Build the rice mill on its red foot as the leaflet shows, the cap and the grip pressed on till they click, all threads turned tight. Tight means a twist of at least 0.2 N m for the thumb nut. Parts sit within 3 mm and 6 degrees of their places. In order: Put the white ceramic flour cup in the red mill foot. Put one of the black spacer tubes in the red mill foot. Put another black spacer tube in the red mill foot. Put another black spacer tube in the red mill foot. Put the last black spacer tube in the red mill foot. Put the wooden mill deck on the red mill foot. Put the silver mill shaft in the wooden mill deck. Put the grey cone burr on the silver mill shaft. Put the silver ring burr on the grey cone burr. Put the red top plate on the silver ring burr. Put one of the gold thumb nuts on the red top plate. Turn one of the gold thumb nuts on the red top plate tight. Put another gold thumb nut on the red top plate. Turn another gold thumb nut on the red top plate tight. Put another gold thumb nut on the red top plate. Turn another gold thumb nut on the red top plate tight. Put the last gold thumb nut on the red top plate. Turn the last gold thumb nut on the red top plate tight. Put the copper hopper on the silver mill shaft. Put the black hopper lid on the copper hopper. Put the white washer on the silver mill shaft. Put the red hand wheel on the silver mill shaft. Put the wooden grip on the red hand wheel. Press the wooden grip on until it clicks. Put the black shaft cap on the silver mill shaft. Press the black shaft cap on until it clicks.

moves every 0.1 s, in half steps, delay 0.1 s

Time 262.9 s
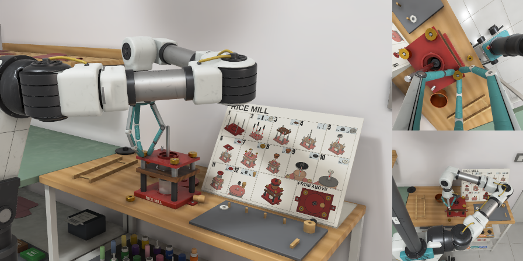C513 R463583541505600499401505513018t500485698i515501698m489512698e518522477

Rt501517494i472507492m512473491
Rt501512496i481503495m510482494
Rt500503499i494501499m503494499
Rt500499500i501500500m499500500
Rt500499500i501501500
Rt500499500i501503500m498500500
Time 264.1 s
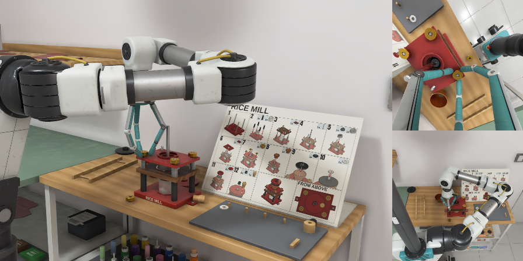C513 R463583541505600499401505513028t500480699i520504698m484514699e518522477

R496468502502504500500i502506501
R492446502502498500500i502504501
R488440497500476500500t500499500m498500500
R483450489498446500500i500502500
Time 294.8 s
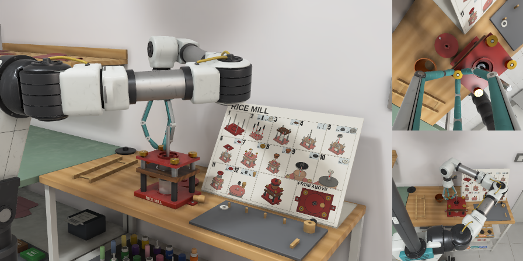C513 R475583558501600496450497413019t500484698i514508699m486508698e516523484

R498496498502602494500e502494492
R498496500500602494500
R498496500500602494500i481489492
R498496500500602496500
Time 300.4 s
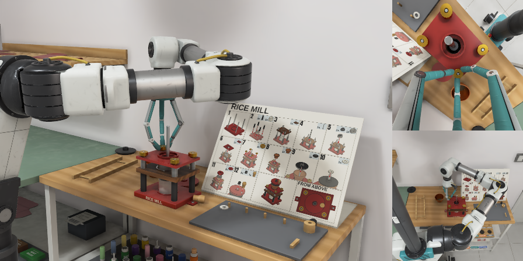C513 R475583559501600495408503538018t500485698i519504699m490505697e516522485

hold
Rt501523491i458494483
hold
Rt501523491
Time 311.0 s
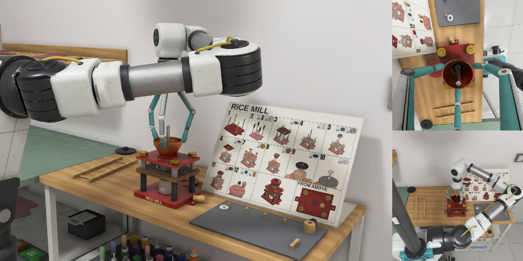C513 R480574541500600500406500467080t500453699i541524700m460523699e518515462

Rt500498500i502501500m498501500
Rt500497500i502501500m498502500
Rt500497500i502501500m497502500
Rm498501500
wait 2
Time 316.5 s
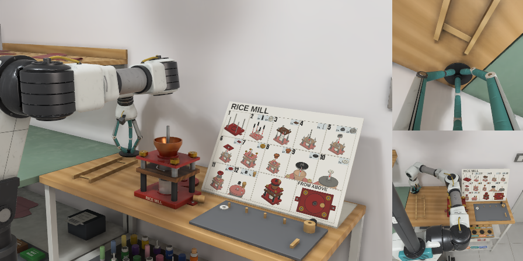C513 R437611642501596528415486551016t500486699i512507700m488507699e477528542

R530498452
R524496459t500497500i503502500m497501500
R515484473t500492500i507504500m492504500
R507470486498498498500t500490500i509505500m491505500
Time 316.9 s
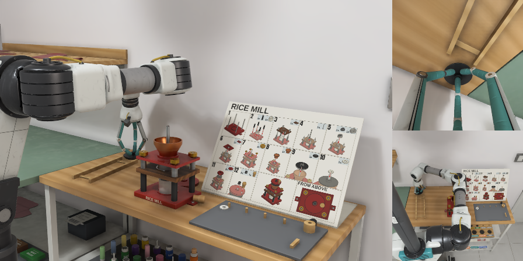C513 R442611635501596528415486551020t500483700i514508700m486508699e484526537

R500464498494490496500
R498468504490480495500i503502500
R497474510486470493500
R497478514482466493500
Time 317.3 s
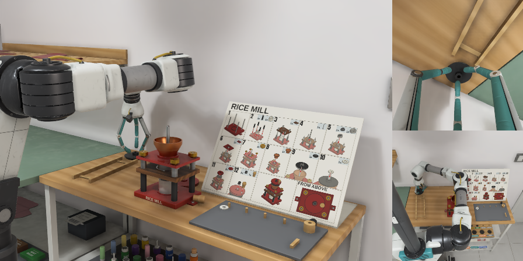C513 R443606634501597524412489546037t500475700i522512700m478513699e482524538

R497476514482462491500
R495476514482462491500
R497476514482462491500
R497478512482464491500
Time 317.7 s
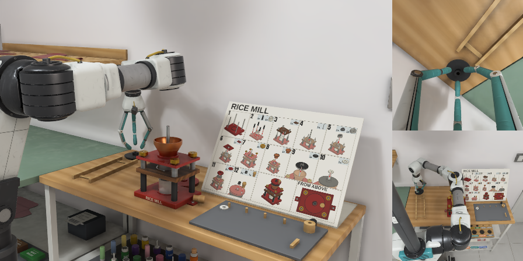C513 R443603636502599515404498528038t500475700i522513700m478513699e475523544

R497482510486470493500
R496488506490478495500
R496492502494488496500
R498494500
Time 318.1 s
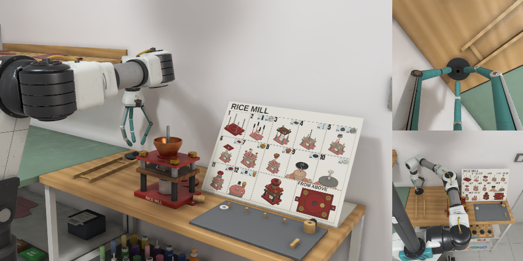C513 R443601637504600507401503512038t500475700i522513700m478513699e468523547

hold
hold
hold
R496510506
R493524512
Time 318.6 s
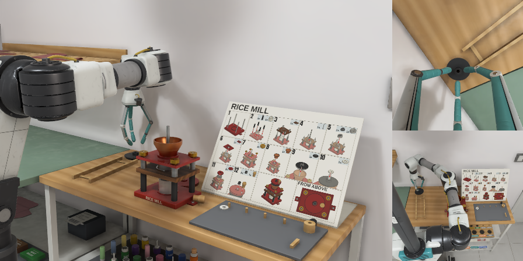C513 R443600637504600506401503510038t500475700i522513700m478513699e467523548

R491542514
R493552510
R494550506
R496542500
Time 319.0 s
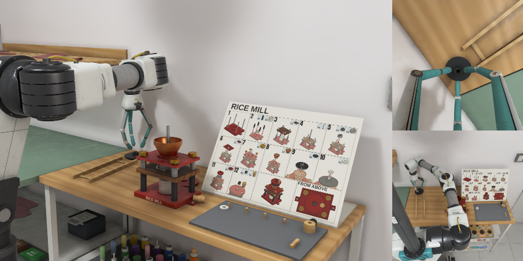C513 R442607639504600506401503511038t500475700i522513700m478513699e464527549

R498526500
hold
hold
Rt500503500i497498500m502499500
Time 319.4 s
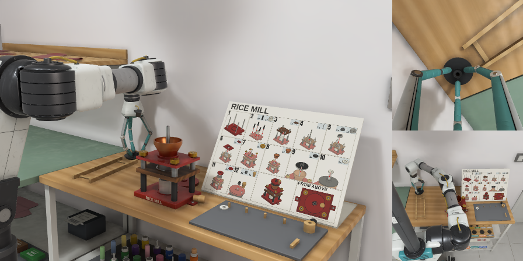C513 R442611640504600506401503511038t500475700i522513700m478513699e464529550

Rt500505500i495497500m504498500
Rt500505500m504498500
Rt500505500i495497500m504498500
Rt500505500i495497500m504498500
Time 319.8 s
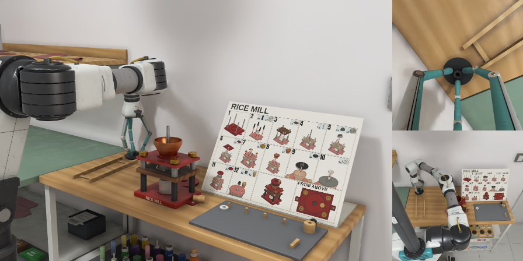C513 R442611640504600506401503511028t500480700i517510700m482511699e464529550

Rt500505500i495497500m504498500
Rt500505500i495497500m504497500
Rt500502499i497498499m502499499
Rt500506497i492495496m507496497
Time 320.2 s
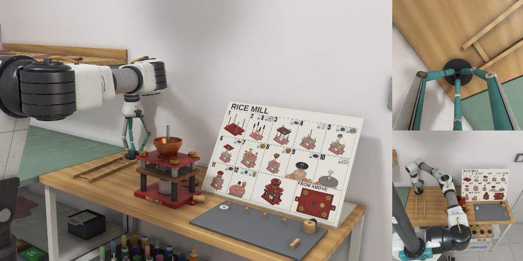C513 R442611640504600506401503511020t500484700i513508700m485509700e464529550

Rt500510496i487493494m512493495
Ri487493495m513492495
hold
hold
R500474492t500506498i491495497m510494497
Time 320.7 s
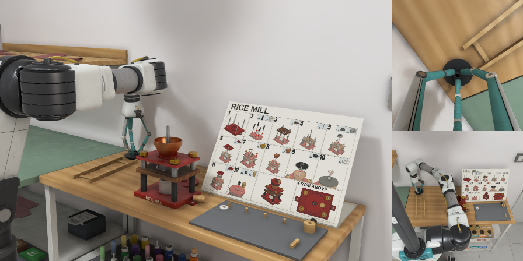C513 R442611640504600506401503511018t500485699i512507699m485509699e464529550

R505452480
R516432451500498500500
R526426421500496500500
R535426398500492500500
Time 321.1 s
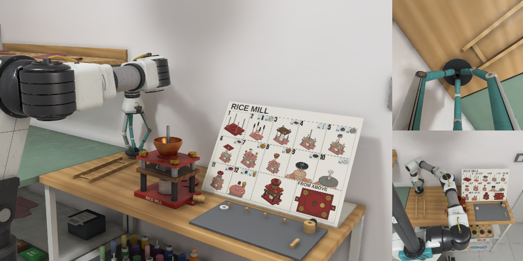C513 R444605636504600506401504510018t500485699i512507699m485509699e472524545

R540426386498490500500e602446419
R540428384498486500500t500508498i489495496m511494496
R540428382498484500500t500509497i487494495m513493495
R538430382498484500500t500510497i486493495m514492495
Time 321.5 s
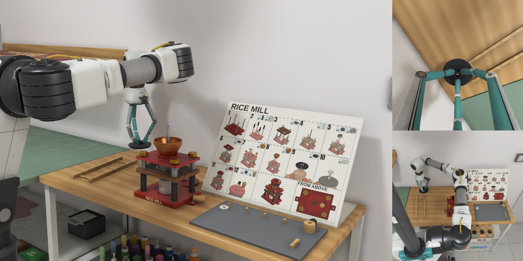C513 R451593618504600507400504504018t500485699i512507699m485509699e489515531

R540428382498484500500
R540430384498484500500
R540428384498484500500
R540430384498484500500
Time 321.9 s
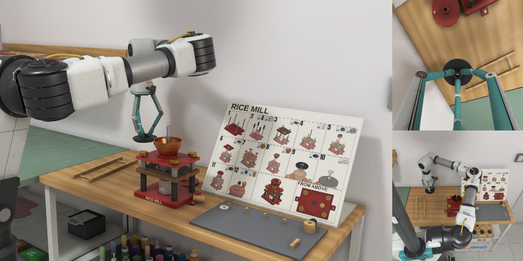C513 R458582599504600507400504495017t500486699i512507699m485509699e501509515

R540430384498484500500
R540430384498484500500
R538430384498484500500
R538428384498484500500
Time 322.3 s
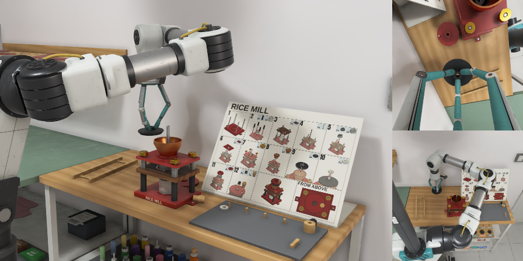C513 R465571581503600508401504486017t500486699i512507699m485509699e510506497

R540430384498484500500
R540430384498484500500t500507498i488495496m512493495e526490383
R540434384498484500500t500508498i487494495m514492495
R540446382498484500500t500506499i490496497m510494497
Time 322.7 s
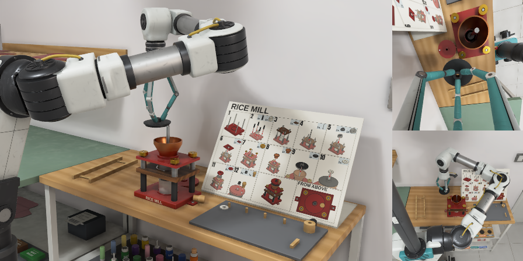C513 R472560562502600508403504477018t500486699i512507699m485509699e514504479

R540462382498484500500
R535480398498486500500m510494496
R526492423498490500500m511494496
R514498453498494498500
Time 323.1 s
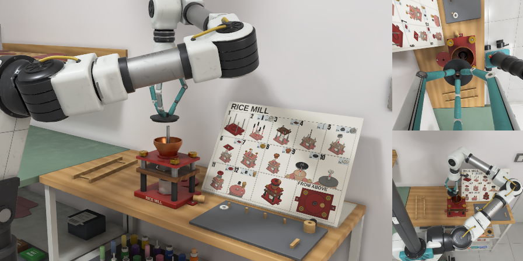C513 R479554544501600508405503469018t500485699i512508699m485509699e517507461

R505500478
hold
hold
hold
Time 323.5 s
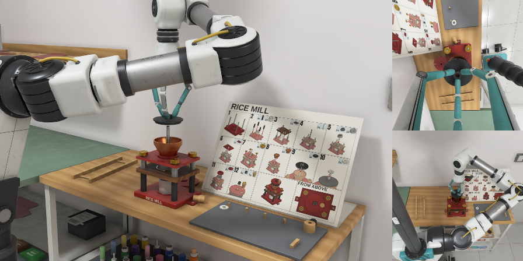C513 R481555540502600507406504467018t500485699i512508699m485509699e517508459

hold
R496502500
R498506500498500500500
R498512500
R500512500498500502500
R498512498
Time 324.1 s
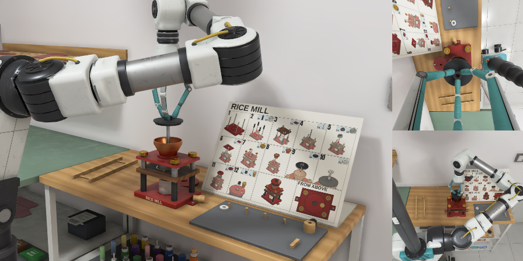C513 R481556540501600506406503467018t500485699i512508699m485509699e517509459

R498512498
R496512498
R496512500
R496512500
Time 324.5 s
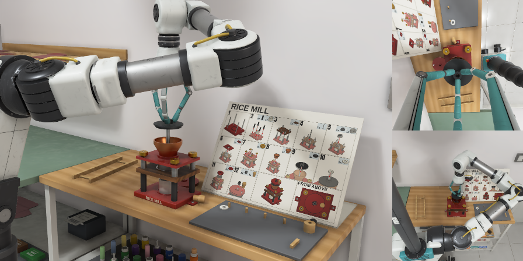C513 R481559540501600506406502467018t500485699i512508699m485509699e517510459

R496514500
R498514500
R498512500
R498512500
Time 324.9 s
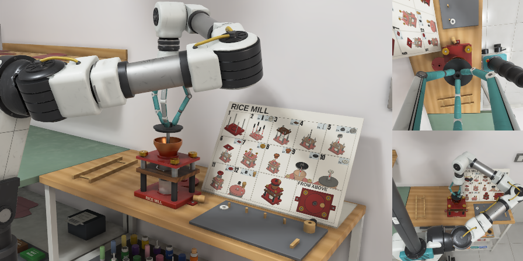C513 R481561540500600506406502467018t500485699i512508699m485509699e517511458

R496512500
R496512500
R496512500
R496512500
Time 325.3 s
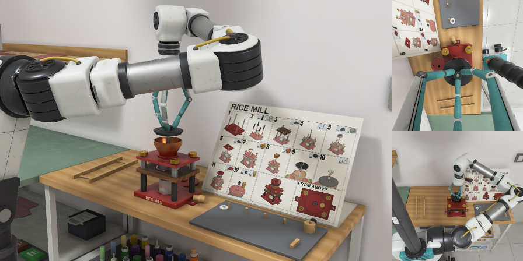C513 R481563540501600506406503467018t500485699i512508699m485509699e517512458

R496514500
R496514500
R496512500
R496512500
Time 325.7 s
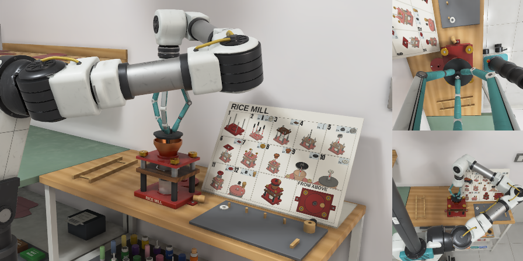C513 R481566540500600506405502467018t500485699i512508699m485509699e518513458

R496512500e500502490
R496512500
R498510500i491495497m512495496
hold
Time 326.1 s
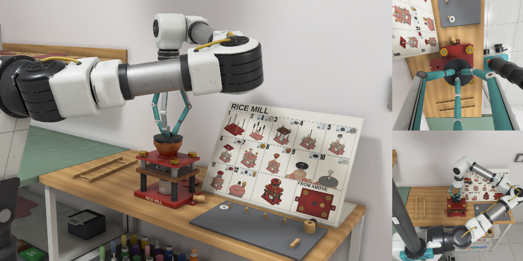C513 R481568540501600506405503467018t500485699i512508699m485509699e517513458

hold
hold
Rt500503499i495497498m506497498
Rt500499500i500500501m500500501
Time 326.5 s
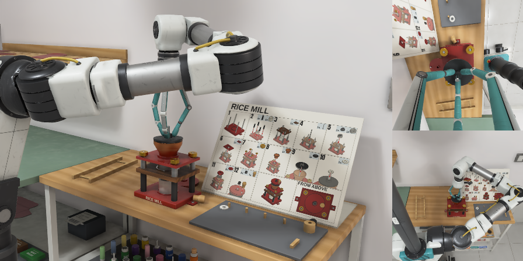C513 R481569540501600506405503467018t500485699i512507699m485509699e517513458

Ri501500500m499500500
Rt500498500i502501500m499501499
Rt500498500i503501500m499501499
R496500498t500497500i503502501m498501500
R496500498t500494500i508504501m495503500
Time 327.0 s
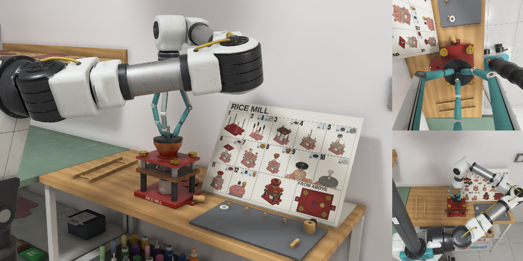C513 R481569540501600506405502467023t500482699i513508698m482511699e517513457

Ri510505501m497502500
Ri511506501m499500500
Rt500499500i510505502
Ri508505502
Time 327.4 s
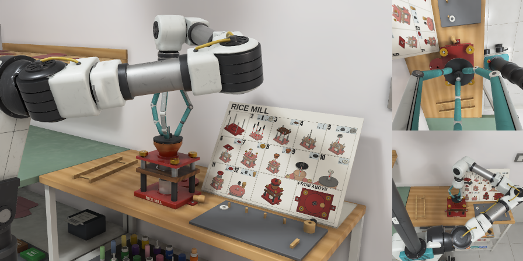C513 R481569540501600506405503467033t500477699i519511698m480512699e517513457

Ri507504503
Ri507504503
hold
hold
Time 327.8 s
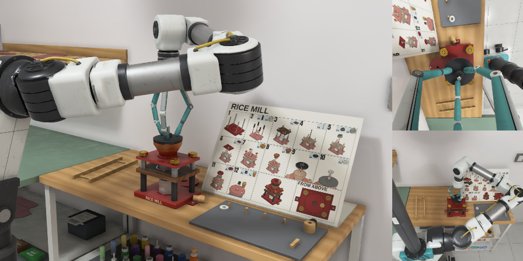C513 R481569540501600506405503467034t500477699i521512699m480512699e517513458

Ri506503503
hold
Ri505503503
R498498500496500500500
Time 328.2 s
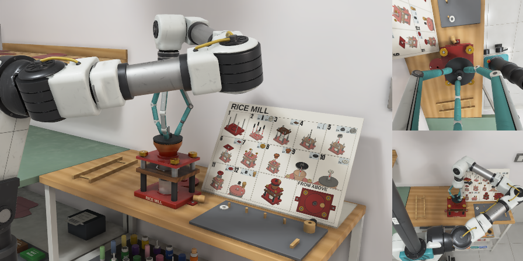C513 R481568540501600506405502467034t500477699i521512699m480512699e517513458

R498496502492500500500
R496496502490500500500i504503502
R496496502492500500500
Ri501501500
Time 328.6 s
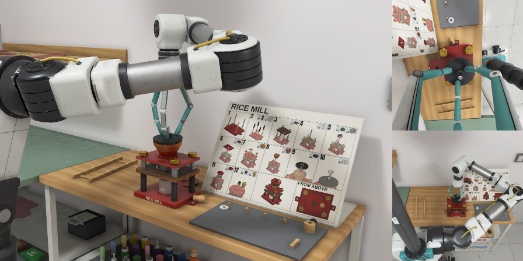C513 R481568540500600501405501467036t500477699i524514701m480512699e517512461

hold
Ri499499499
Ri497498498
Ri497498499
Ri498499499
hold
Ri499499500
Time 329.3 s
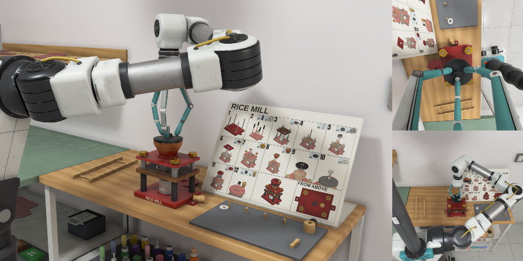C513 R481568540500600500405500467034t500477699i521512699m480512699e517512461

R500498502
R504500506
R506500508
R508502508
R504500508
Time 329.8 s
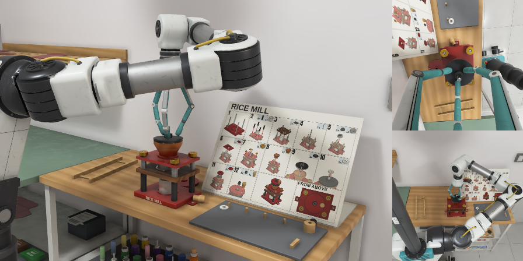C513 R482568541500600500405500467034t500477699i520512700m480512699e517512462

R500500508
R496498508
R494498508
hold
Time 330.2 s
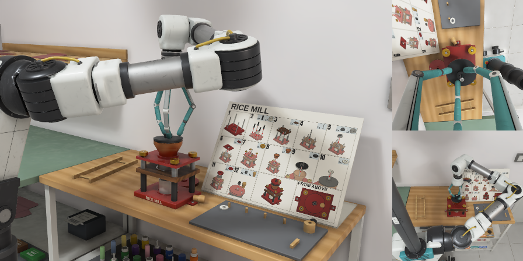C513 R482569543500600500405500467034t500477699i521512700m480512699e517512463

R496498504
hold
hold
R496496498
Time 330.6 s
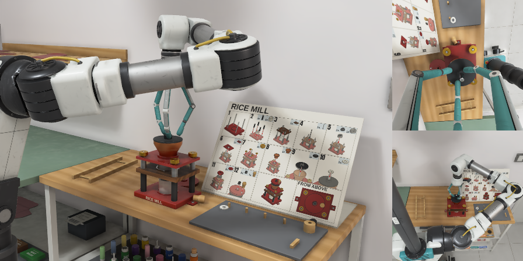C513 R482569543500600500405500467034t500477699i521512700m480512699e517512463

R498496494
R498496492
R500498490
hold
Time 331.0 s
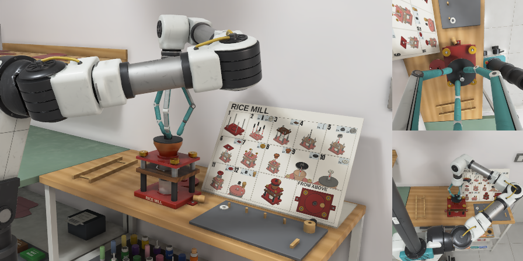C513 R482569542500600500405500467034t500477699i521511700m480512699e517512462

hold
hold
hold
R496472498
R496446500500496500500
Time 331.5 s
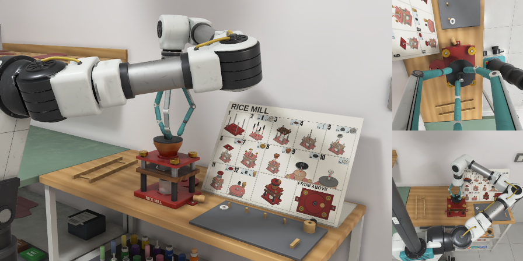C513 R483568542500600500405500467034t500477699i521511700m480512699e517512462

R494426506498480500500
R491428512496460500500
R485452523494434498500e494476538
R481476529494412500500t500501500i498499500m501499500
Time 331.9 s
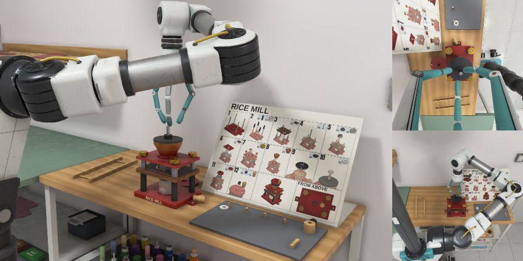C513 R482558543500600499413500451034t500477699i521511700m480512699e517508466

R480496533492398500500t500505499i492496498m506496499
R480506535492392500500t500501500i499500500m501499500
R482516535492390502500
R480524537492390504500e496510546
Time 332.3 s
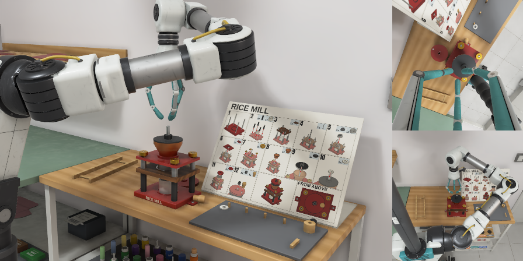C513 R479558549501600495454496411029t500479699i518510699m482510699e516507475

R480532537490390506500
R480538537490390506500e492502544
R480540533490392506500e492498538
R481542529492398506500e492500534
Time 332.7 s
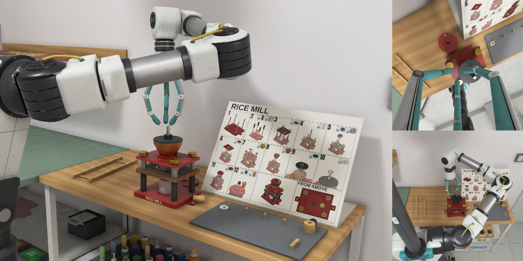C513 R477564554502599490513490401030t500478699i519511700m481510699e514508484

R485544523494422504500
R489552517496448504500
R493560510498474502500
R494566504
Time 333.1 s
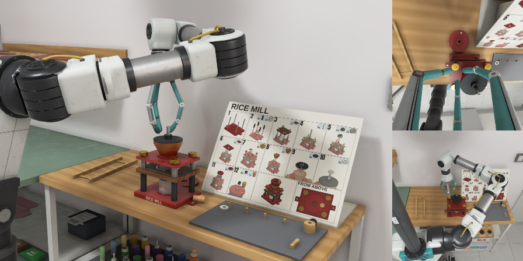C513 R475572558504599488547488413030t500478699i519511700m481510699e513510488

R496562500
R496554498
R496536500
Rt500502500i497498500m502499500
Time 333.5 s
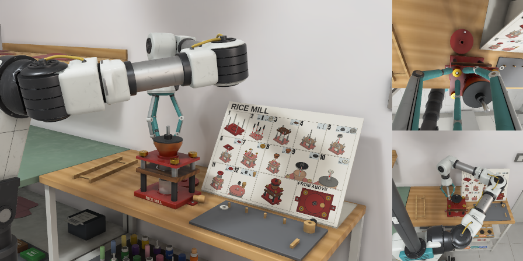C513 R475582558504599488548488413030t500478699i519511700m481510699e514514489

R496506500t500505500i495497500m504498500
hold
Rt500502499i496498498m503499499
Rt500509497i487492495m511493496
Rt500515494i480488491m518489492
Rt500517494i476487490m521488491
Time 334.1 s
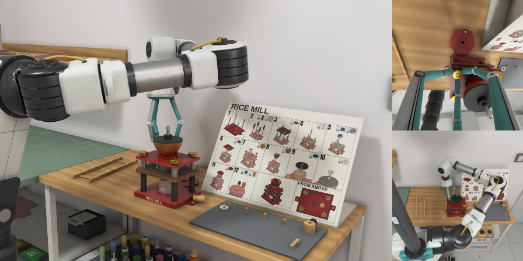C513 R475583558504599488548488413019t500484698i514508699m486508698e514515488

Rm521488491
hold
Rt500518493i474486488m524486489
Rt500521492i471484486m527484487
Rt500524491i468483484m531482485
Rt500523491
R496496498500506498500
R496496498502516498500i468483485
R496496496502526496500
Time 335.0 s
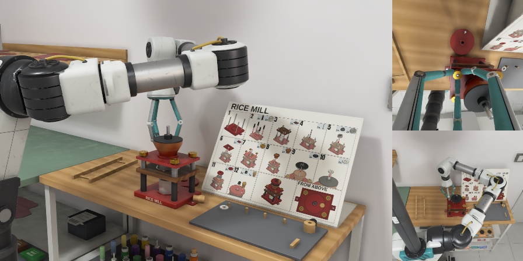C513 R475583558504599488546488412018t500485698i514507698m487508698e514515489

R496496496502534496500
R496496496502536496500t500519493i470487487m526483487
R496496496500538496500t500522492i467488485m527481486
R496496496502538496500t500523491i464488484m527479485
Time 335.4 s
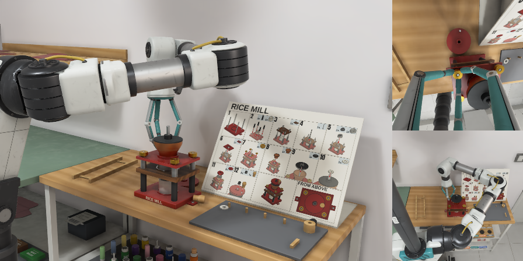C513 R475583558504599489528488405018t500484698i516504698m489510698e514514488

R496496496500538496500i463490484m526478485
R496496496502538494500i462491484m525477485
R496496496500538494500i461493484m524475486e500492496
R494496496500534496500
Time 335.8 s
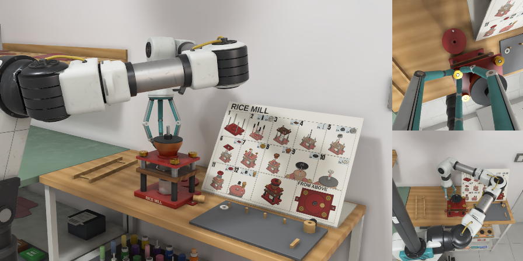C513 R475583558504599489508488401018t500485697i517502698m490511698e514514488

R494496496500526498500i460496484m522473486
R494498496500520498500
R496498498502516498500i464488484m519473487
R496498498500514498500
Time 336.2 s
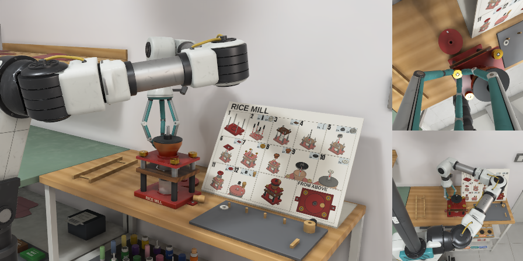C513 R474583557504599488495489401018t500483698i513509699m492510698e514513488

R496498498500498500500i465487484m519472486
hold
Rt501524491m518471486
hold
